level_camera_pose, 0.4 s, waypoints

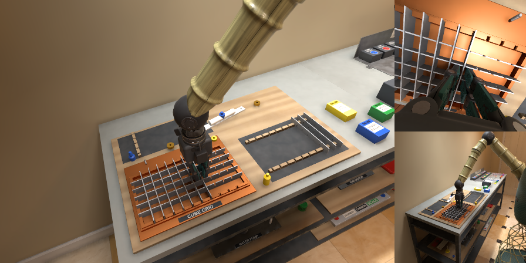R -48 582 447, 0 100 0, 93 1 38, 14. Base. Camera 1490, -6 68 73, 100 9 0
R488646362500600500593501538014 B500500500

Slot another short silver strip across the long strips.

R488643362499600500593501538013
